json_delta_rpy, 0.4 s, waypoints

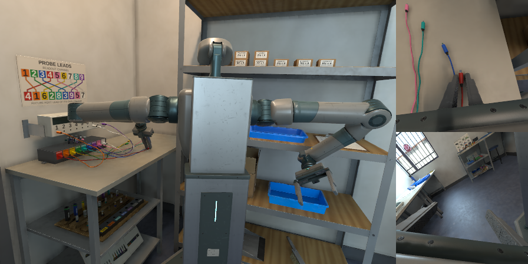R -118 -427 820, -89 31 -33, 45 66 -60, 128. L 562 370 821, 47 -17 -86, -33 -94 0, 19. Base. Camera -889 128 1235, 98 -7 -20, -6 -100 4

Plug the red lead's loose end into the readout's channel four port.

{"right": {"position": {"x": 0.1, "y": 0.2, "z": 0.0}, "rotation": {"roll": 0.1, "pitch": 0.0, "yaw": 0.0}}, "left": {"position": {"x": -2.7, "y": -8.2, "z": -4.0}, "rotation": {"roll": 0.0, "pitch": 0.0, "yaw": 0.1}}, "base": {"forward": 0.3, "left": 0.5, "turn_left": 0.0}}
